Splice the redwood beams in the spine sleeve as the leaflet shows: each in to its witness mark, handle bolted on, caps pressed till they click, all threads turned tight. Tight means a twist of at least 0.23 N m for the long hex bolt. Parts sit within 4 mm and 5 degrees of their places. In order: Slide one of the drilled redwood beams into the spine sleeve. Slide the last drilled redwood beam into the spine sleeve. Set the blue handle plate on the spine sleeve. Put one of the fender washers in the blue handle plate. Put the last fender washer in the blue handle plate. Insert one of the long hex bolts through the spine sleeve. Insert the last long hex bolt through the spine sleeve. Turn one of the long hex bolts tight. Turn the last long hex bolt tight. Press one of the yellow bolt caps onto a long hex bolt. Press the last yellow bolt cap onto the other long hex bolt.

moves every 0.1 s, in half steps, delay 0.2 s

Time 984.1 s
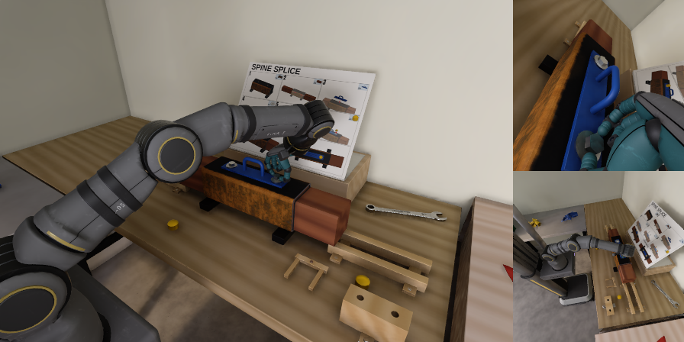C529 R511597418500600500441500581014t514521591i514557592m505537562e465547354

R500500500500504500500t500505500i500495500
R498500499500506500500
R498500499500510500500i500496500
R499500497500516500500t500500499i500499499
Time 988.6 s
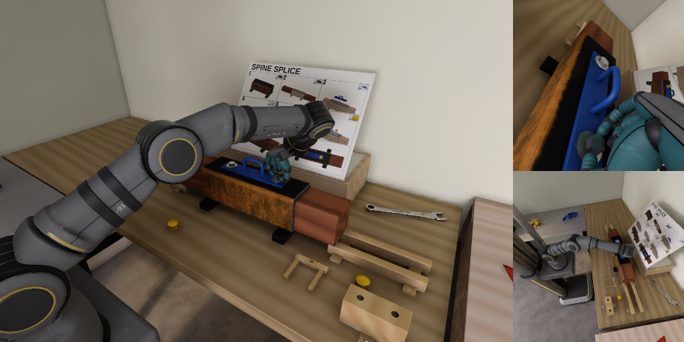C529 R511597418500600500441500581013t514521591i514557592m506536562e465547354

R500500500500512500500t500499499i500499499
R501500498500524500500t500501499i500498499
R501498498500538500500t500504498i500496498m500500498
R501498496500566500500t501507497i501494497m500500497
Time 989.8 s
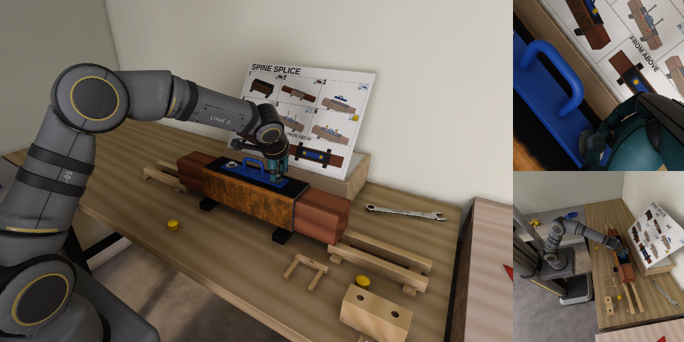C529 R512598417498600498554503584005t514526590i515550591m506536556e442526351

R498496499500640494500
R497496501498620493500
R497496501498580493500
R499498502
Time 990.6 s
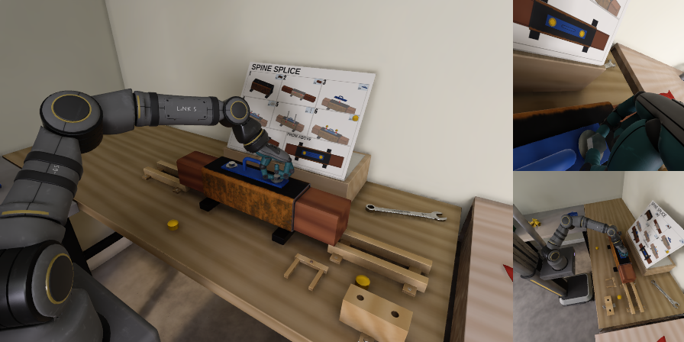C529 R511598416500600500600500497006t514526590i515550591m506537554e420541372

R499496502500486500500t500502499i500498499m500500499
R499492504500468500500t500499500i500501500m500499501
R500490504499430502500i500501500
R503490503499394502500t500498500i500501500
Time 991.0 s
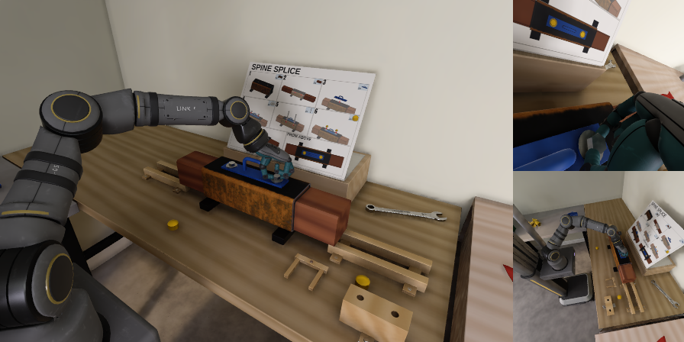C529 R511598416500600500600500500007t514525590i515551592m506538553e420541372

R506494502499366502500t500497499i500502499
R504494501500354500500t499495500i499504499e614432395
R504494501503350497500t499495500
R502494501505348498500t499497500i500502500
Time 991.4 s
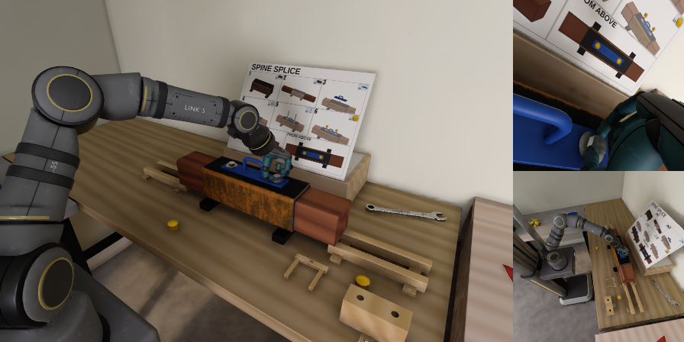C529 R511598417497600498585503553010t514523590i515553591m506537554e427530361

R502496501506348500500t501501500i500502500m500500504
R501498498506348502500m500500505
R500500500506354502500m500500505
R499502502505362504500m500500505
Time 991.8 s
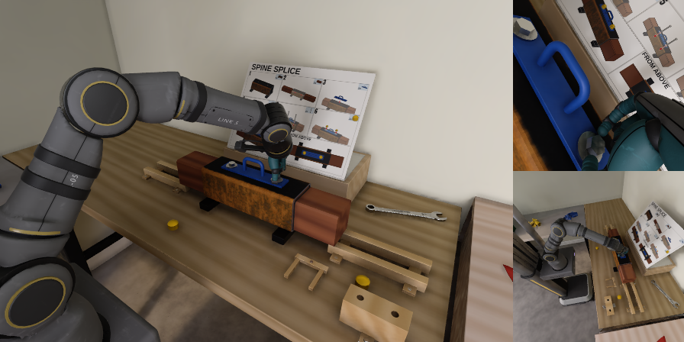C529 R511597417500600497518502598015t513520590i514557591m506537556e445527350

R499502502503390503500
R499504497501430503500
R500502496
hold
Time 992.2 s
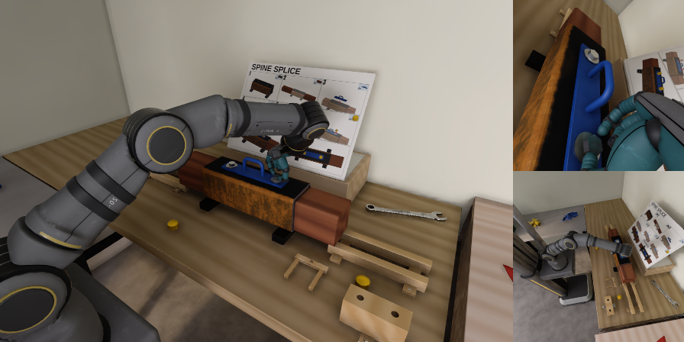C529 R512597418500600500448500586014t514521590i514558591m506537561e462542353

Rm500500501
hold
R500500500t500502500i500498500
R500502500500504500500t500505500i500496500
R499502502500506500500
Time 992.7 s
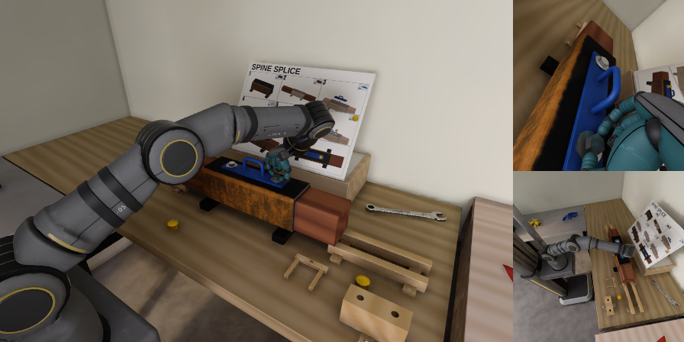C529 R511597418500600500441500581014t514521590i514558591m506537562e465547354

R500502500500512500500i500496500
R500500500500518500500t500498500i500499500
R501500498500532500500t500500499i500499499m500500499
R501500498500548500500t501503498i501497498m500500497e459444491
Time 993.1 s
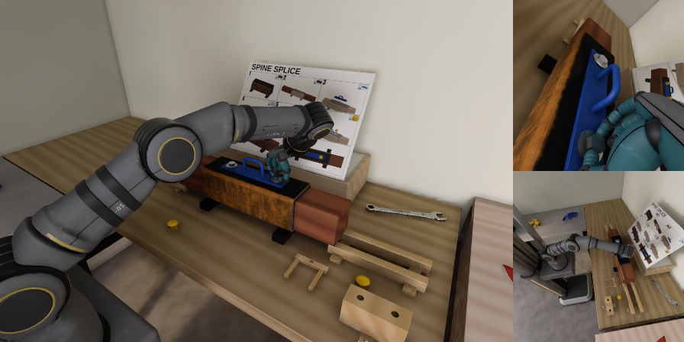C529 R511598418500600500444500583008t514524590i515553591m506537562e465546353

R501498496500580500500t501507497i501494497
R501496498500608500500t501506498i501495498m500500497
R501494498500630500500t501507498i500495499m500500497
R501492498500640500500i501495499
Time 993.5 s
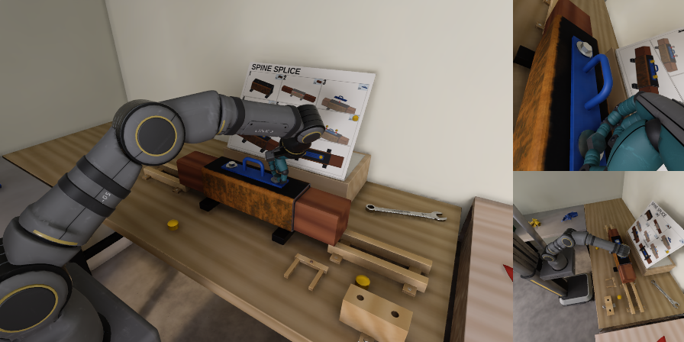C529 R512598418500600500472500596007t514525589i515551590m506537560e459538352

R500492500498642499500t502508498m500500497
R500492500499644497500t502508497i501494498e388480537
R499494502501644498500m500500497e379512568
R497494501501642496500
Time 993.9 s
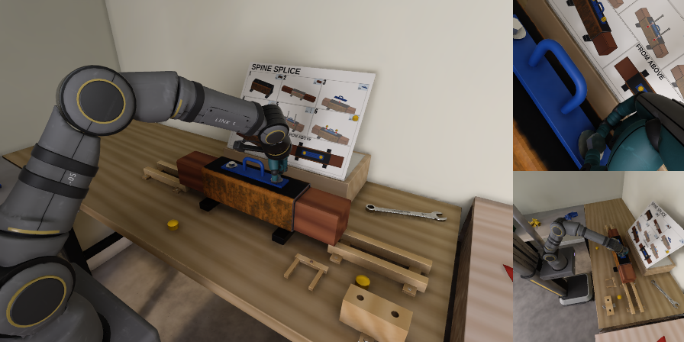C529 R512598417498600498546502589006t514526590i515551591m506537556e444526350

R497494501502640494500m500500498
R497496501500632494500
R499498502498600493500
R499498502498560493500m500501499
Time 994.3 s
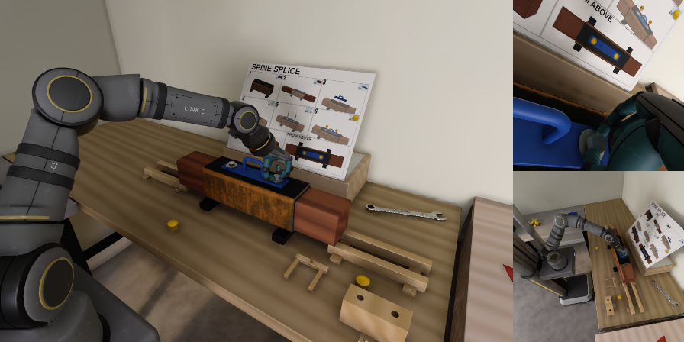C529 R512598416497600500595503531005t514526590i515551591m506537554e427530362

hold
hold
hold
hold
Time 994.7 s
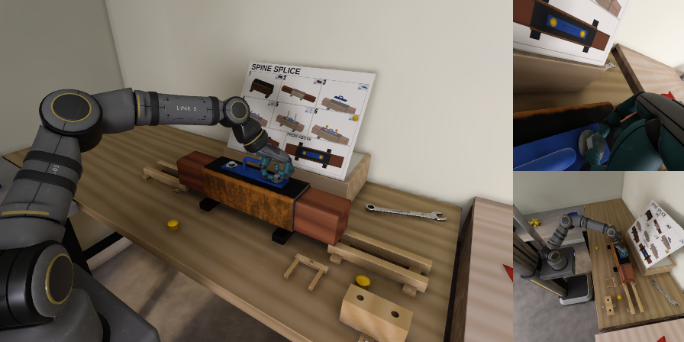C529 R511598416500600500600500497006t514526590i515551591m506538553e420541371

R501498503500494500500t501505498i501496498
R500494504499480502500t500501500i500499500
R500490504499454502500t500499500i500501500
R502490505499414502500t500498500i500501500
R503492503499382502500t500498499i500502499
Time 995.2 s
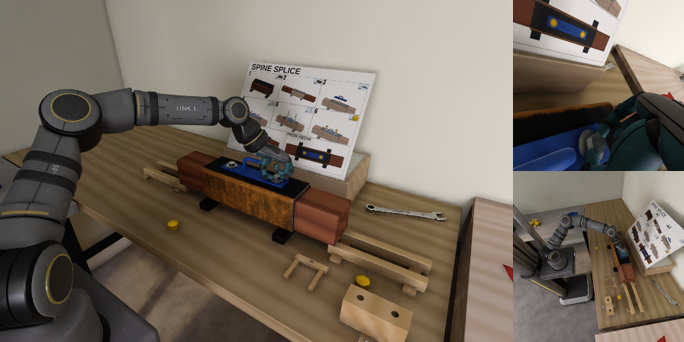C529 R511598416500600500600500499007t514526590i515551591m506538553e420540371

R504494501500362500500t500497500i500502500e601418395
R504494501503352499500t499496501i499504500
R504494501505350498500t499496500
R502494501505348498500t500498500
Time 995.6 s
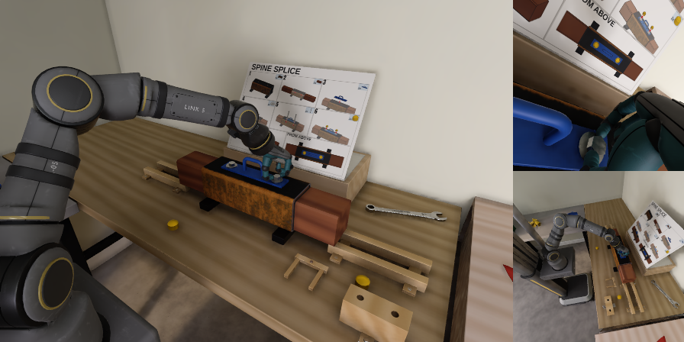C529 R511598417498600498586503552010t514523590i515553591m506538553e429528359

R500496500506348500500t501501500m500499504
R500500500506350502500i500501500m500498506
R499502502505356504500m500499507
R499502504503368503500m500500505
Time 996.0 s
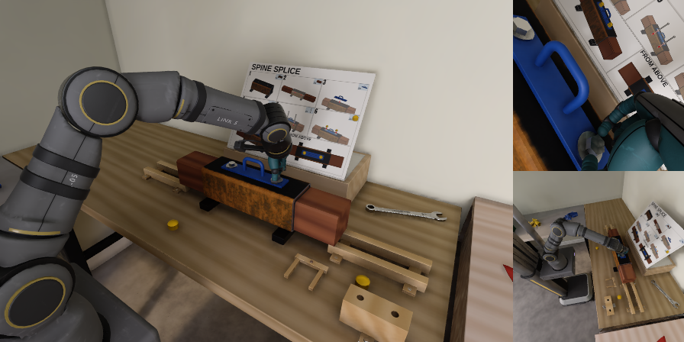C529 R511597417500600498520502598015t513520591i514557591m506538553e447527349

R498502499503406503500m500500504
R499502497501446503500
hold
hold
